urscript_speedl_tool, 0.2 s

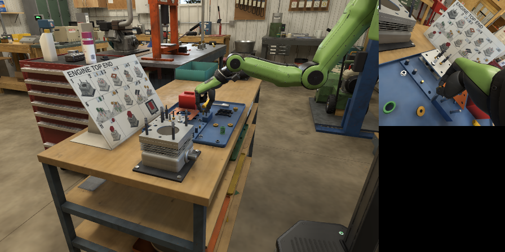R 56 344 914, -5 100 5, -100 -5 3, 0, tips 15 36 124, 16 55 124, 7 45 64, -10 42 57. Base. Camera 1240, 0 42 91, 100 1 0

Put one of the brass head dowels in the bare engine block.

speedl(in_tool([-0.134, -0.062, -0.143, 0.16, 0.02, 0.39]), a=5)
rq_move(255)
set_thumb([0.000, 0.000, 0.000])
set_index([0.000, 0.000, 0.000])
set_middle([0.000, 0.000, 0.000])
set_ring([0.000, 0.000, 0.000])
set_base([0.000, 0.000, 0.00])
